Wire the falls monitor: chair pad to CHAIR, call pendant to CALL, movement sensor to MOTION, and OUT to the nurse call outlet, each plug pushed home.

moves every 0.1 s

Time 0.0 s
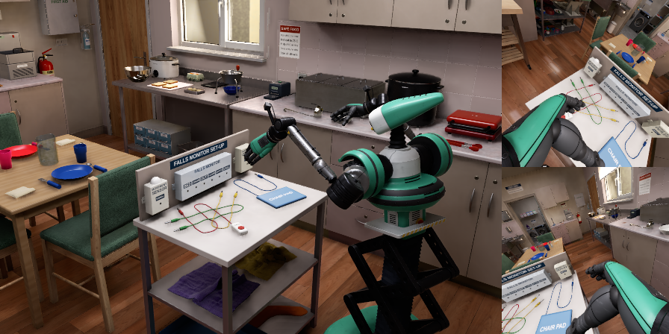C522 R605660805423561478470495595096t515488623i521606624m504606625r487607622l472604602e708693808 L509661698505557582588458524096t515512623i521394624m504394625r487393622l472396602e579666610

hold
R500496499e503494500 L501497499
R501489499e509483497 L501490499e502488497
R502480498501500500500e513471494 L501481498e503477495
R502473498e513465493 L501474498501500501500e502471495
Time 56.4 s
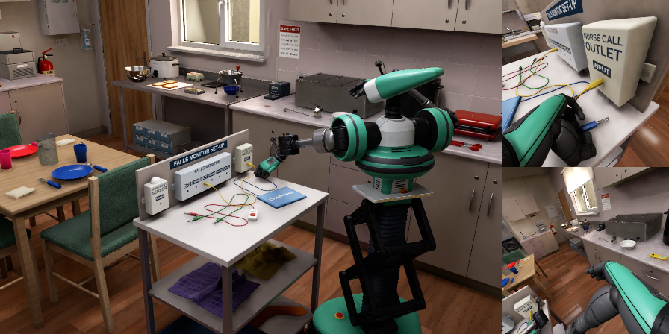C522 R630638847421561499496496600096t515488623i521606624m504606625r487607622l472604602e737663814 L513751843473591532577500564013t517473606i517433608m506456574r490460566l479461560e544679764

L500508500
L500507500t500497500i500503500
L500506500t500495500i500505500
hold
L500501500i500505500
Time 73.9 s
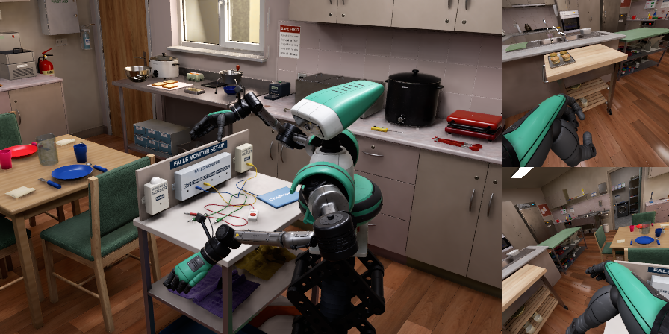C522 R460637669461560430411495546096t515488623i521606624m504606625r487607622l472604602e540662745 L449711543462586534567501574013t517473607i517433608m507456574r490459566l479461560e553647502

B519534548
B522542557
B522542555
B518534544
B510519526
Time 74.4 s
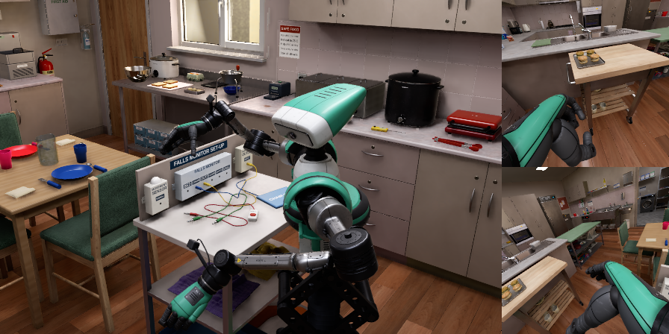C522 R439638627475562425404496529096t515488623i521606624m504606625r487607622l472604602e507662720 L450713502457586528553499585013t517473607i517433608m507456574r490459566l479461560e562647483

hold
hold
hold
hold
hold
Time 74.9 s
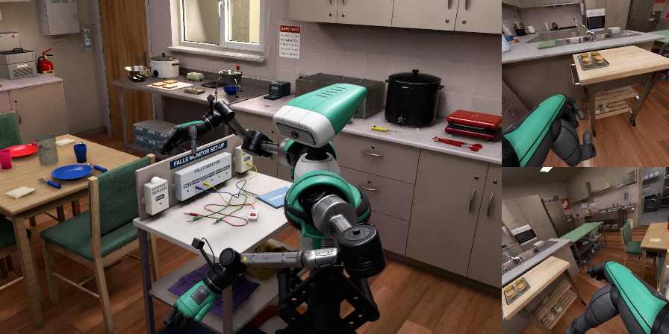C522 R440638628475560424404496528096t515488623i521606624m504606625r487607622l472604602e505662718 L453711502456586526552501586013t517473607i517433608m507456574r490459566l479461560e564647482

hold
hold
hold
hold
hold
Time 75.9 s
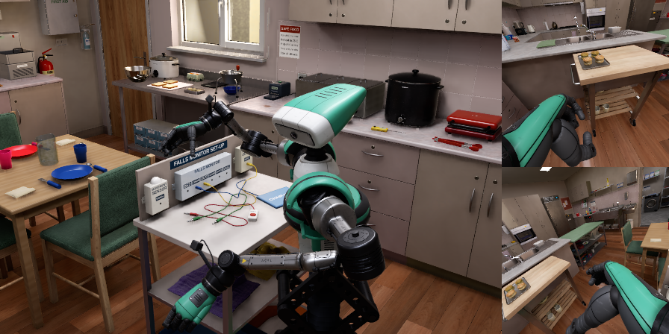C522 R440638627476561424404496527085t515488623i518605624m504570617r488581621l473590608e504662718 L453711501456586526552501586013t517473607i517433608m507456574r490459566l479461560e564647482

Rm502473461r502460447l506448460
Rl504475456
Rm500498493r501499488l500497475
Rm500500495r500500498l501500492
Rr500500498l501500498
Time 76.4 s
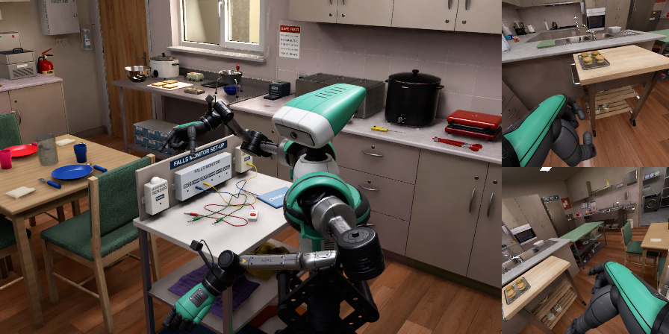C522 R439638627476561424404496527072t515488623i515605624m506543577r490540570l479539564e504662718 L453711501456586526552500586013t517473607i517433608m507456574r490459566l479461560e564647482

R500502502t500504501i500490502r500500496l500500496
R501508506501501500500t500510501i500484501r500500497
R501515512502503499500t500511501i500484496
R501524519503504499500t500511500i500488490
R501530525503504498500t500510495i501489484
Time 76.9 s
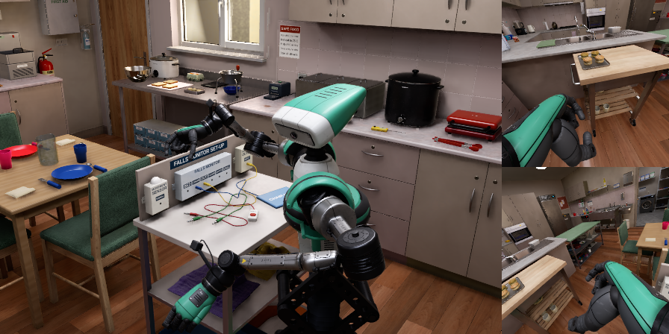C522 R439644631473563427405496531049t515500624i515585620m506544575r490540566l478539560e509664722 L453711501456586526552500586013t517473607i517433608m507456574r490459566l479461560e564647482

R502536530504505498500t500512487i501490487
R502539532504506498500t500512484i501490493
R502541533505507498500t500510487i501490498
R502541533505506497500t501511494i501495500
R502541533505506497500t501510498i500495500
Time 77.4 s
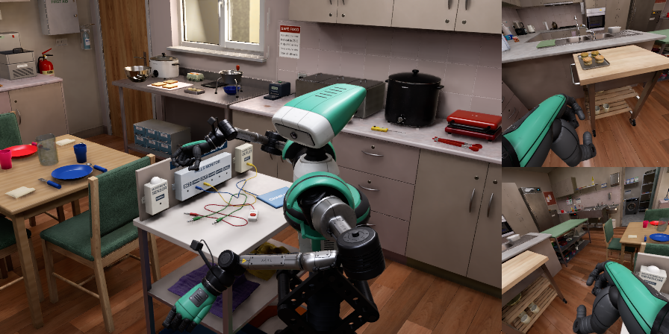C522 R440664648469569435408496540023t516518607i517569608m506544575r490540566l478539560e527666732 L453711501456586526552500586013t517473607i517433608m507456574r490459566l479461560e564647482

R502542534504507497500t501504499
R502542534504507497500i500498500
R502542534505506497500t500500499i500499500
R502542533505506497500t500503500
R502542533504507497500t500504500
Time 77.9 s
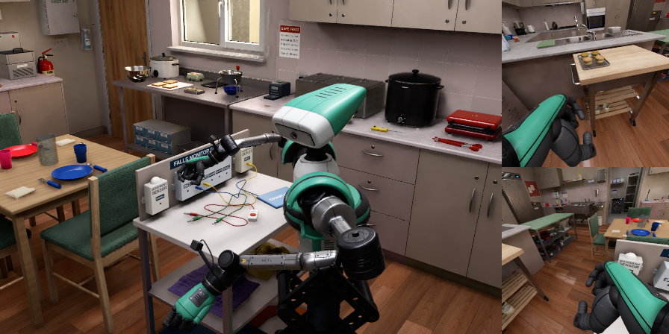C522 R440687666466576444413497550016t517524606i517567608m506544574r490540566l478539560e543660737 L453711501456586526552500586013t517473607i517433608m507456574r490459566l479461560e564647482

R502542534504507497500t500501500i500497499m500500499
R502542534504507497500i500499500m500500499
R502542534504507497500t500501500i500499500
R502541533504506496500i500501500m500500501
R502541533504506496500
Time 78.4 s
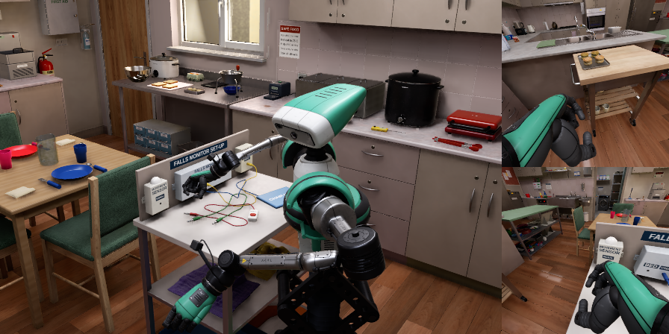C522 R441709684464581454420499560013t517527606i517566608m506543574r490540566l478539560e549656737 L453711501456586526552500586013t517473607i517433608m507456574r490459566l479461560e564647482

R502541534504507496500
R502539536504507496500
R502537537504507496500
R503536538504506497500
R502535538504507497500
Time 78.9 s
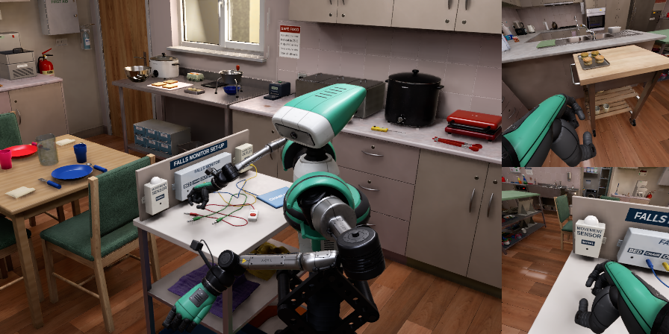C522 R442728701465586462427500568013t517527606i517567608m506543574r490540566l478539560e549658737 L453711501456586526552500586013t517473607i517433608m507456574r490459566l479461560e564647482

R502534536504507496500
R502531531503506496500
R502527525503505496500
R501521518503504497500
R501514511502503498500
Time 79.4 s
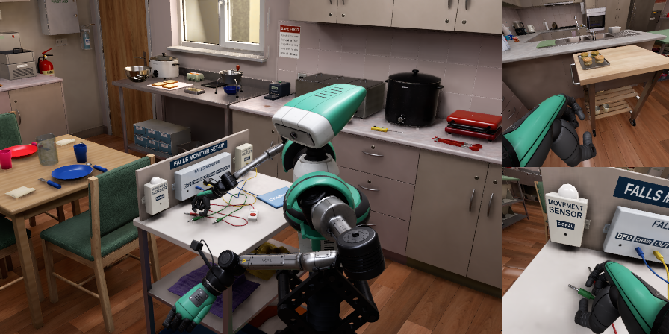C522 R442745718467590471434500575013t517527606i517567608m506543574r490540566l478539560e547664737 L453711501456586526552501586013t517473607i517433608m507456574r490459566l479461560e564647482

R501509506501502499500
R500504503
R500502501
hold
R500500500
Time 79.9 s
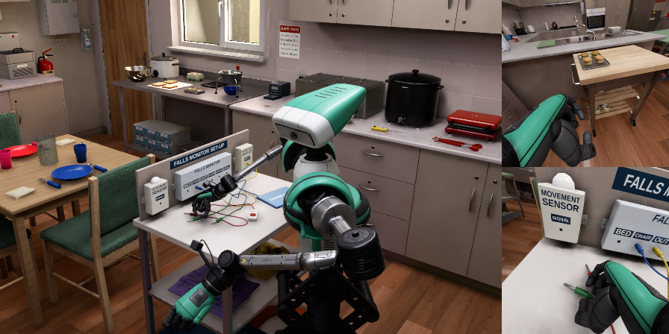C522 R443748720468591473436500576013t517527606i517567608m506543574r490540566l478539560e546665737 L453711501456586526552501586013t517473607i517433608m507456574r490459566l479461560e564647482

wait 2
R500500500500501500500
R499501501500502500500
R498503501500503500500
R498504502500504500500
R499504503500504500500
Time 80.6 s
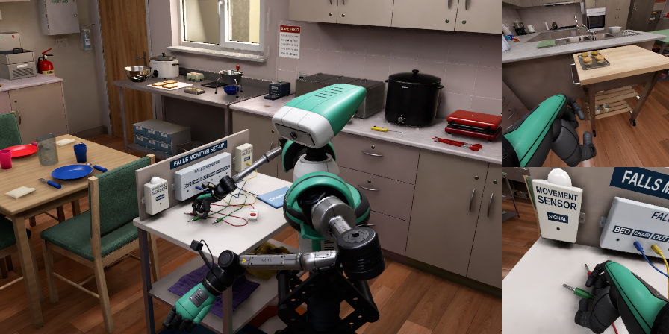C522 R442749721466591474439500580013t517527606i517567608m506543574r490540566l478539560e545667736 L453711501456586526552500586013t517473607i517433608m507456574r490459566l479461560e564647482

R499504503500504500500
R499504502500503500500
R499505500500502500500
R500505500
R500500500
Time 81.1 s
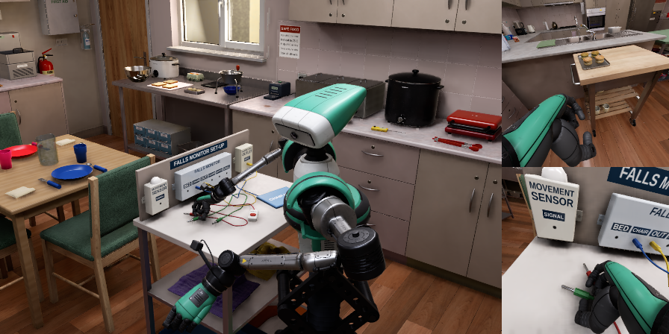C522 R441751721465591476442500582012t517527606i518566607m506543574r490540566l478539560e544669736 L453711501456586526552500586013t517473607i517433608m507456574r490459566l479461560e564647482

hold
hold
hold
hold
hold
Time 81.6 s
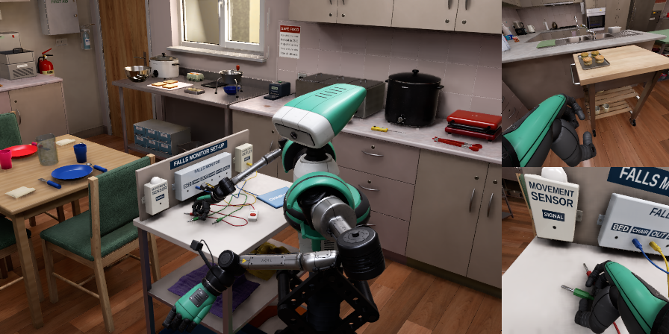C522 R441751721465591476442500582013t517527606i518566607m506543574r490540566l478539560e545668736 L453711501456586526552500586013t517473607i517433608m507456574r490459566l479461560e564647482

Rt501501500i500499500
R500501500t501505500i500495500
hold
Ri500495500
R500501500t500502500i501495500
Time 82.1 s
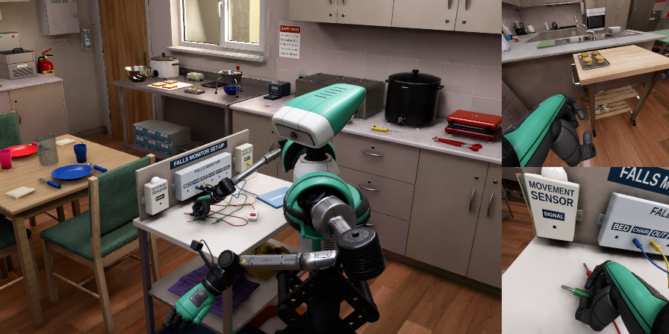C522 R441751721466591476442500582006t518532606i518562608m506543574r490540566l478539560e544669736 L453711501456586526552500586013t517473607i517433608m507456574r490459566l479461560e564647482

Ri501495500
Rt500502500i501495500
Rt500503500i500495500
Rt500502499i500498499
Rt501509495i502492494m500500497r500500498l501500498
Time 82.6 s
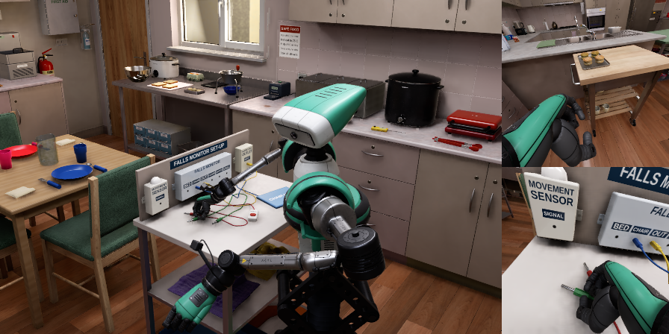C522 R441751721466591475442500582002t518533607i518557608m506543574r490540566l478539560e544669736 L453711501456586526552501586013t517473607i517433608m507456574r490459566l479461560e564647482

Rt502515491i503486490r500500497l501500497
Rt502517489i503484489m500500497r500500497
Rt502519489i503483489m500500497r500500497l501500497
Rm500500497r500500497
Rt502519488m500500497r500500497l501500498
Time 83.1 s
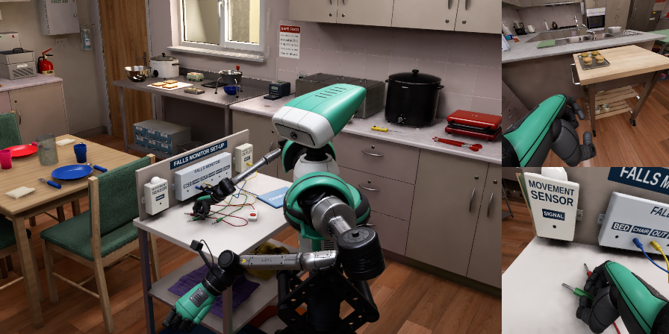C522 R441751721466591475442500582002t518533608i519556607m506544569r490540561l479539555e544669736 L453711501456586526552501586013t517473607i517433608m507456574r490459566l479461560e564647482

Ri503484490m500500497r500500497l500500498
hold
Rt502520487m500500497r500501498l500500498
R502500498
R503500497m500500497r500501498l500501498
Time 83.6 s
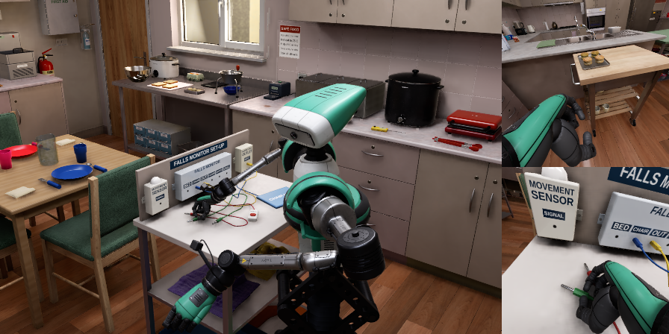C522 R442751721466591475442500582002t518533608i520556607m506544565r490540558l479539553e545669736 L453711501456586526552501586013t517473607i517433608m507456574r490459566l479461560e564647482

R503500496
R503500496
R503500496t502520486i502485491m500501499r499502499l500501499
R503500496t501516491i501488494r500501500
Rt500506497i500496498
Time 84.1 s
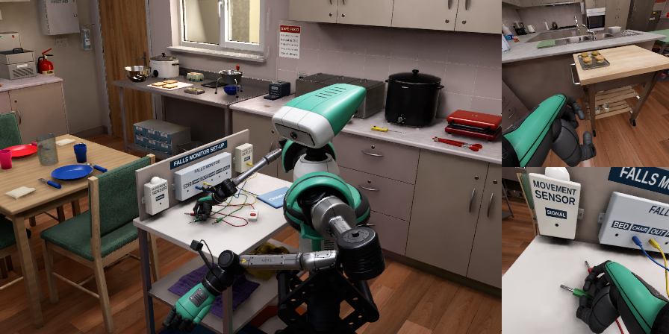C522 R443751719466591476442500582002t518533608i521556608m506545563r490542556l478541551e545668736 L453711501456586526552501586013t517473607i517433608m507456574r490459566l479461560e564647482

R501499499t500499500i499500500m500499501r500499500l500499501
Rt501498500i499501499r500499500
R500500500t501497500i500502499
Rt500497500i500503500
Rt500495500i499508500m500500505r500500503l501500502
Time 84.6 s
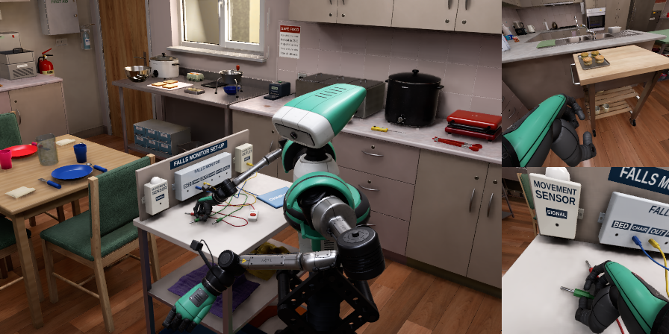C522 R443751719466591475442500582007t518530608i520559607m506543564r490541557l478540552e545668736 L453711501456586526552501586013t517473607i517433608m507456574r490459566l479461560e564647482

Rt500498499m500500506r500499504l501499505
Ri499505501m500500506r499501505
Ri499502501m500500506r500500505
Rt500501499r500500504l500500502
Ri499500500r500499503
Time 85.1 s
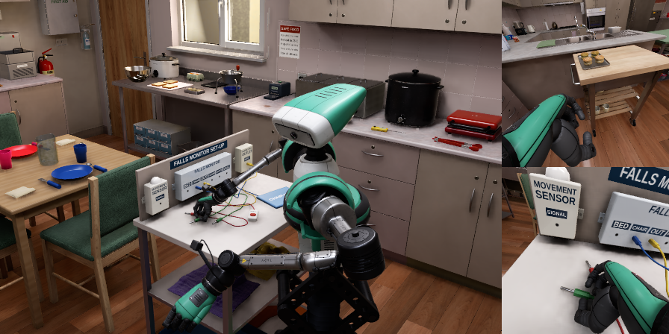C522 R443751719466591475442500582010t518529606i518565608m506543573r490540565l478539558e545668736 L453711501456586526552501586013t517473607i517433608m507456574r490459566l479461560e564647482

Rr500500502l500500502
R500501500m500500501
R500503500
R500505500
R500505500
R500505500
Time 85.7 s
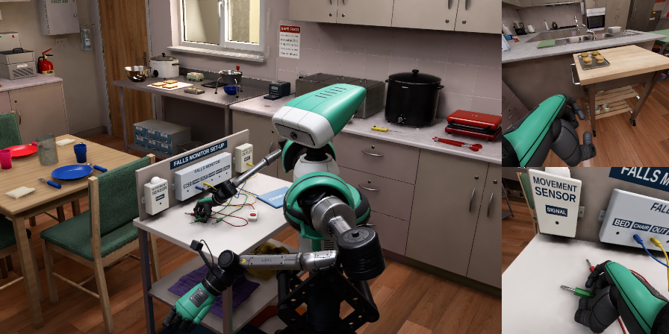C522 R443753719466591475442500582010t518529606i517565608m506543574r490540566l478539559e545669736 L453711501456586526552501586013t517473607i517433608m507456574r490459566l479461560e564647482

R500505500
R500500500
Rm500501500
R500500500
hold
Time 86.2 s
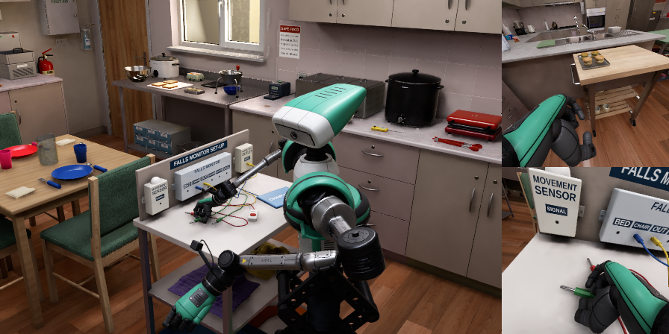C522 R443753719466591476442500582010t518529606i518565608m506544574r490540566l478539559e545669736 L453711501456586526552500586013t517473607i517433608m507456574r490459566l479461560e564647482

hold
hold
Rt499501500i500499500
R500501500t500505500i501495500
R500502500t500505500
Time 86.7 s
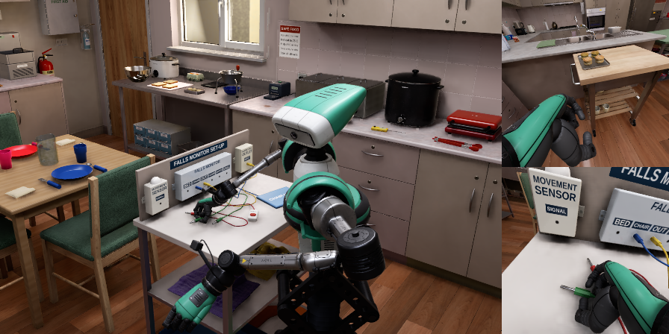C522 R443753719465591476442500582009t517530606i518564608m506544574r490540566l478539559e545669736 L453711501456586526552501586013t517473607i517433608m507456574r490459566l479461560e564647482

Ri500495500
Ri500495500
Rt499499500i500495500
Rt500504498i501494497m500500499r500500499
Rt501512494i502488493m500500497r500500497l501501498
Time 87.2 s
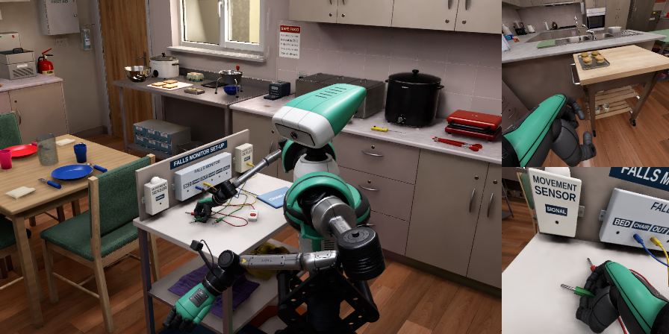C522 R443753719465591476442500582003t518533606i518558608m506544574r490540566l478539559e545669736 L453711501456586526552500586013t517473607i517433608m507456574r490459566l479461560e564647482

Rt502518490i503484489m500500497
Rt502517491i503484491m500500497r500500497l501501497
Rm500500497r500500497
Rm500500497l500500498
R500500500t502517491m500500497r500500497l500500498
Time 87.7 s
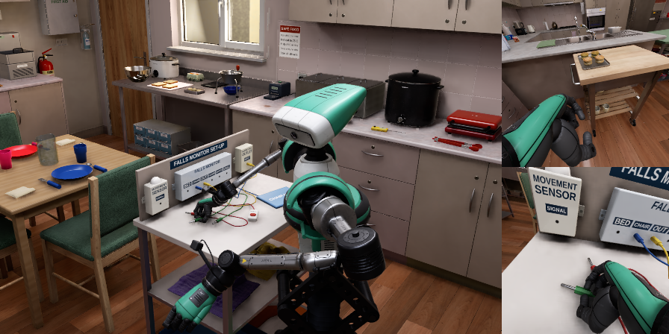C522 R443753719466591475442500582001t518535606i519557607m506544569r490541561l479540555e545669736 L453711501456586526552500586013t517473607i517433608m507456574r490459566l479461560e564647482

R500496500
R500490501i503483490m500500497r500501497l500501498
R502481505500503501500t502513493i502487493m500500497l500501498
R505474510500506500500t501509496i501491496m500500497r500501497l500501498
R509470516500510500500t501508496i502492496m500501498l500501498
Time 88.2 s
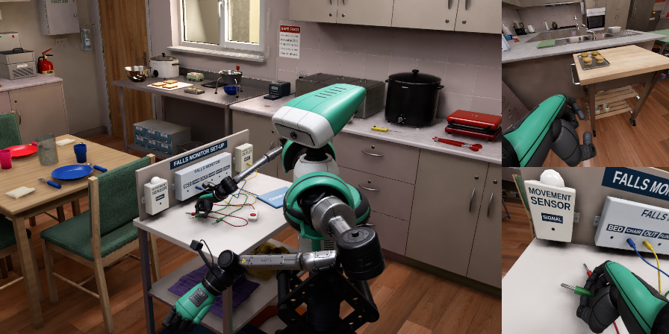C522 R444747721464591477446500584001t518534606i518557608m506544564r490541557l478541552e547665737 L453711501456586526552501586013t517473607i517433608m507456574r490459566l479461560e564647482

R512469522500514500500m500501498r499501498
R514471527500517500500
R516473531500518500500t501510495i501490494r499501500
R519480535500519500500t501512494i501488493r500501500
R520486538501520500500t501508496i501492495
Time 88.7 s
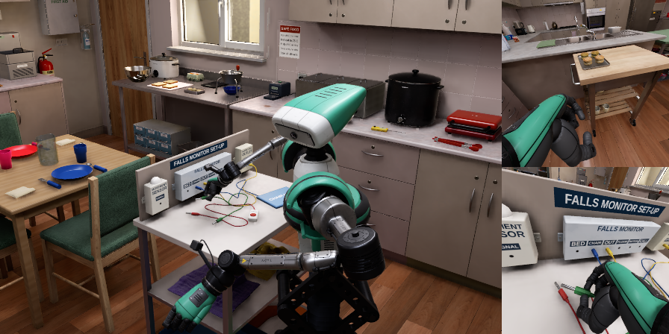C522 R451733734459590487469500595002t518534606i518557608m506545562r490542556l478542551e552653738 L453711501456586526552500586013t517473607i517433608m507456574r490459566l479461560e564647482

R521493540501520500500
R522497541500520499500
R523500542500520499500
R523501543500520500500
R523502543500520500500
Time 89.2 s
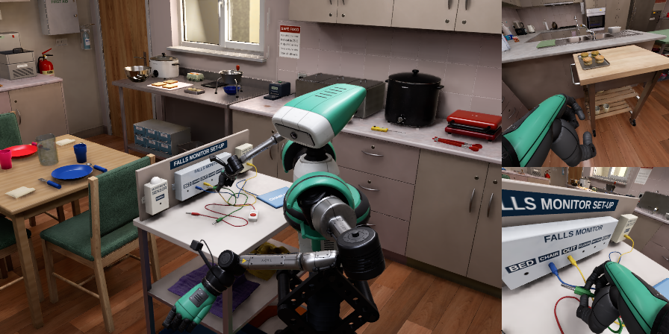C522 R463731758458591504509500600002t518534606i518557608m506545562r490543556l478542551e555647737 L453711501456586526552500586013t517473607i517433608m507456574r490459566l479461560e564647482

R522502543500520500500
R522502542501520500500
R522503541501520500500
R517505539500520499500
R511507535500520499500
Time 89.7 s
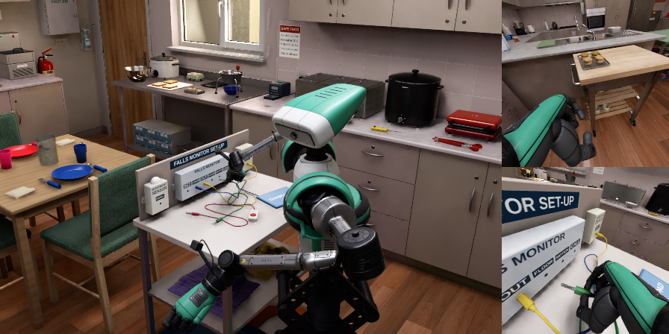C522 R474733781462591518544500590002t518534606i518557608m506545562r490543556l478542551e554649737 L453711501456586526552500586013t517473607i517433608m507456574r490459566l479461560e564647482

R505509528501517500500t501509496i502491495
R501509521501514500500t501511495i502489494
R499507513500510500500t501510495i502490494
R498504507500506500500t501508497i502492496
R498502504501503500500
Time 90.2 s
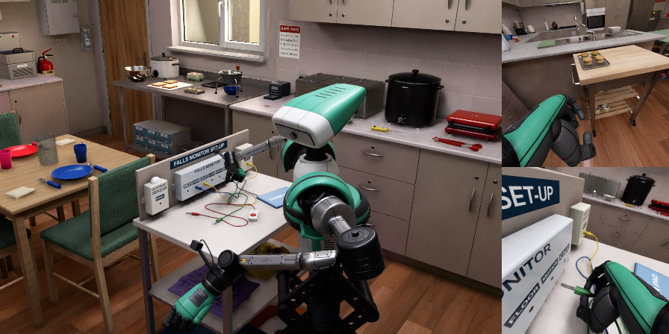C522 R475737791467591526563500578002t518534606i519557608m506545562r490543556l478542551e549659737 L453711501456586526552501586013t517473607i517433608m507456574r490459566l479461560e564647482

R499501502501502500500t500508496
hold
hold
hold
R499500501
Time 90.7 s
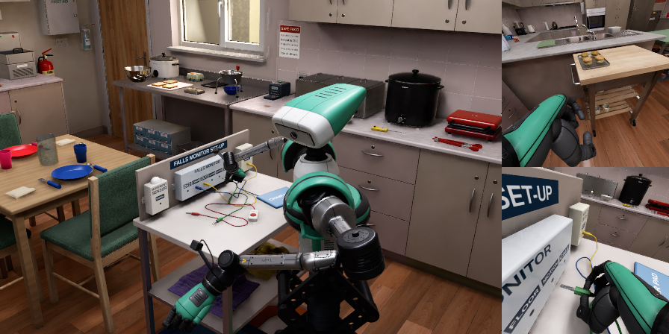C522 R474737792467590528564500577002t518534606i520557608m506545562r490543556l478542551e548660737 L453711501456586526552501586013t517473607i517433608m507456574r490459566l479461560e564647482

R498499502
R497499504
R496498504
R496498504
R496498504
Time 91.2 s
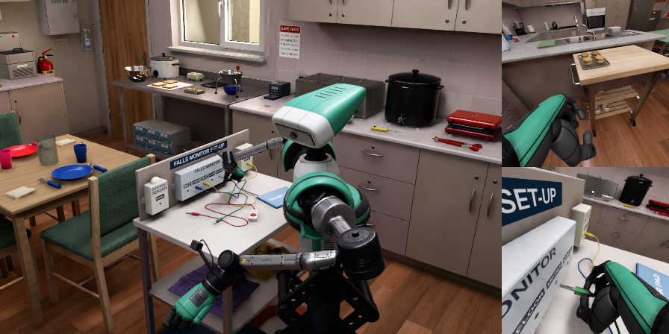C522 R473737793468590528564500577002t518534606i520557608m506545562r490543556l478542551e547661737 L453711501456586526552501586013t517473607i517433608m507456574r490459566l479461560e564647482

R496499504
R496500504
R496500504
R496499504
R496499502
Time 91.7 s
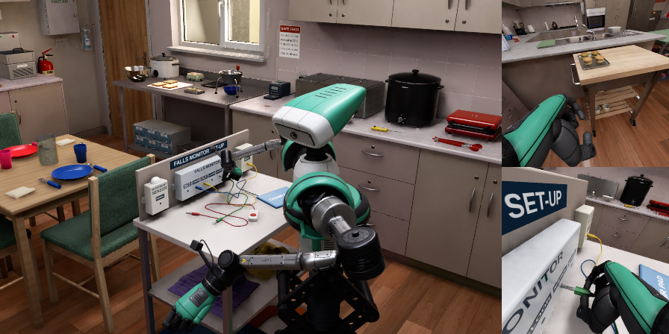C522 R471737796467590528564500577002t518534606i520557608m506545562r490543556l478542551e545664737 L453711501456586526552501586013t517473607i517433608m507456574r490459566l479461560e564647482

R495500500
R495500501
R495499502t502509496i501490495
R495499502t502511495i501489494
R495500503t502513494i502487492
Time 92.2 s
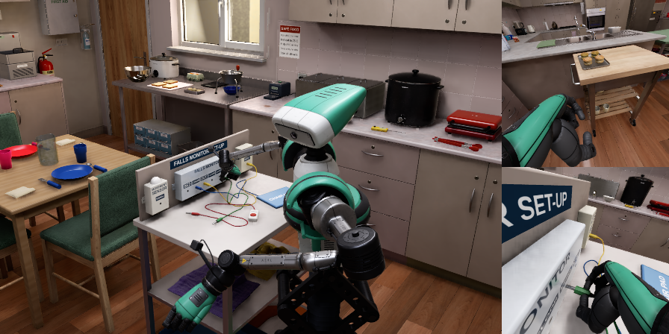C522 R468736796468590528564500577002t519534606i519557608m506545562r490543556l478542551e543666736 L453711501456586526552501586013t517473607i517433608m507456574r490459566l479461560e564647482

R495500503t501512494i502488493
R495500503t501509496i502491495
R495500503t501511495i502489494
R494500503t502512494i503487493
R495500503t502514493i503486491
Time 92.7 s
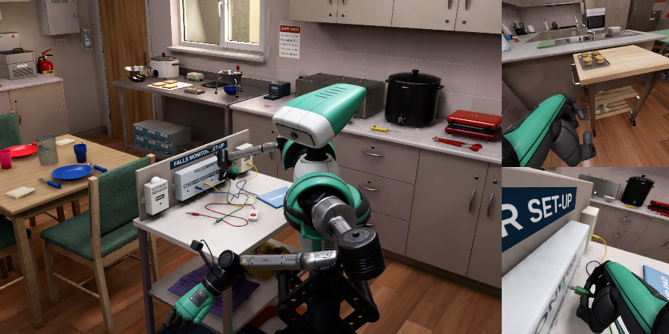C522 R467736798468590528564500576001t518535606i518557608m506545562r490543556l478542551e541668735 L453711501456586526552501586013t517473607i517433608m507456574r490459566l479461560e564647482

R496501502t502516492i503484490
Rt503517491i504483489
hold
hold
R497500501
R496500502
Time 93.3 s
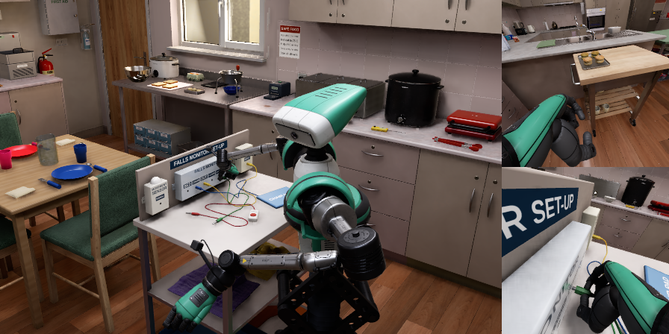C522 R466736798467590528564500577001t518535606i518557608m506545562r490543556l478542551e541669735 L453711501456586526552501586013t517473607i517433608m507456574r490459566l479461560e564647482

R494501502
R493501502
R492501503
R492501504
R492501503
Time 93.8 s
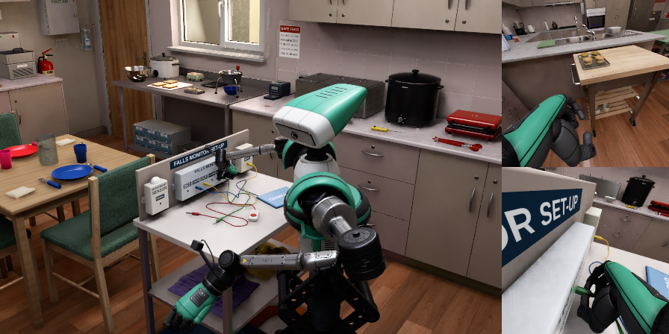C522 R464736799468590528565500576001t517535606i518557608m506545562r490543556l478542551e539671734 L453711501456586526552501586013t517473607i517433608m507456574r490459566l479461560e564647482

R491501504
R491501504
R491501504t503517490
hold
hold
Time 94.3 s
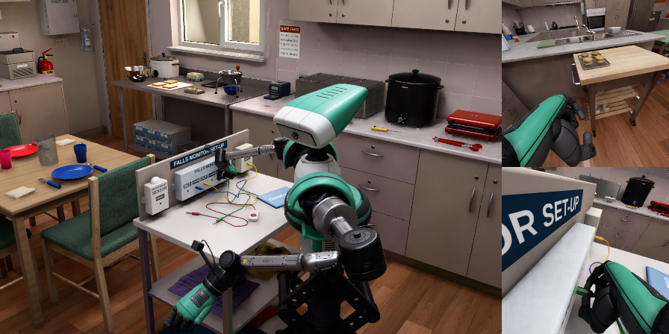C522 R464736800468590528565499576001t515536605i518558608m506545562r490543556l478542551e537672734 L453711501456586526552500586013t517473607i517433608m507456574r490459566l479461560e564647482

hold
hold
R496501502
R500501500
R502500499
R503500499
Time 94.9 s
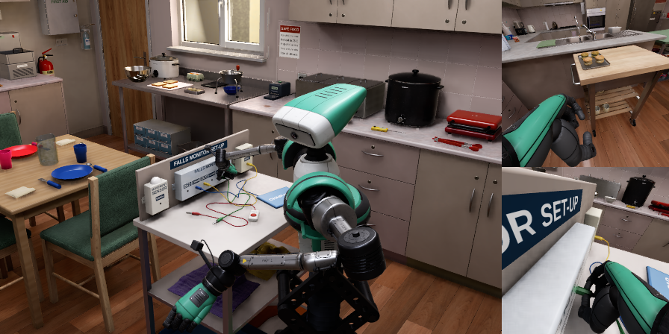C522 R464736800467590528564500577001t516535606i518557608m506545562r490543556l478542551e539670735 L453711501456586526552501586013t517473607i517433608m507456574r490459566l479461560e564647482

R502500499
Rt503515492i503484491
Rt502511495i503488494
Rt501508496i502491495r500501499
Ri499490494
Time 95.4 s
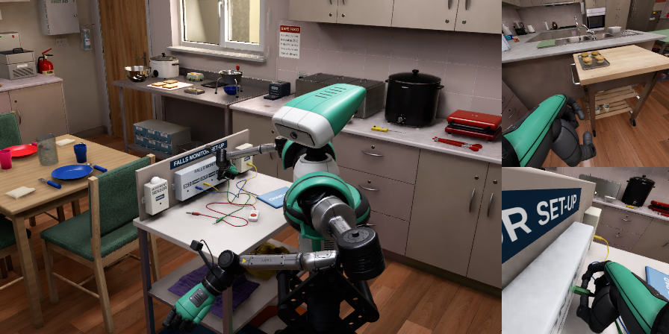C522 R465736799468590528564500576002t518535606i525558610m506545562r490543556l478542551e540670735 L453711501456586526552501586013t517473607i517433608m507456574r490459566l479461560e564647482

Rt500511494i496488492
R500500500t501505497i500494497
R499500501t501500500i504499500
Rt502499500i505501501
Rt501498500i503502500
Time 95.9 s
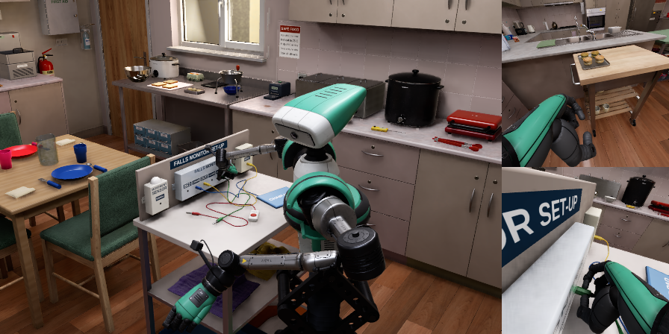C522 R465736799468590528564500576003t517534606i524558609m506545562r490544555l478542551e539670735 L453711501456586526552500586013t517473607i517433608m507456574r490459566l479461560e564647482

R500497500t501497500i502502500
R502491499i501503500m500500501r500499501
R503485493500499500500t500493502i498508500m500499505r500500503l500499501
R501482484500498500500t499496501i494507499m500499506r500498504l501498505
R496484474499496500500t499498500i495504499m500500506r500498507l500498504
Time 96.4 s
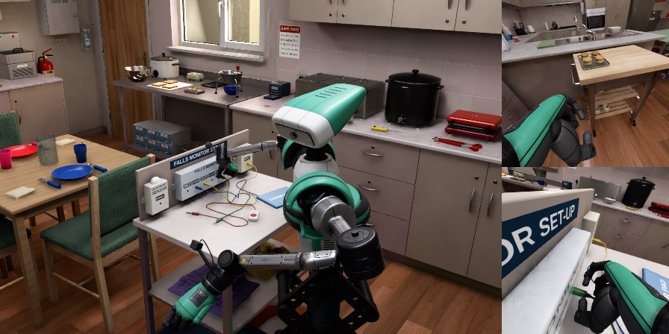C522 R465731796467590527563500577013t518527607i523566609m506544567r490543558l478541552e542666736 L453711502456586526552501586013t517473607i517433608m507456574r490459566l479461560e564647482

R490488466499495500500i496501499m500500506r500499504l500500504
R484492459500493499500i498500499m500500505r500500504l500499504
R480494454500492499500i498500499m500499504r500500502l501499504
R478496451500492500500m500500502r500500502
R477498449499491500500r500500502
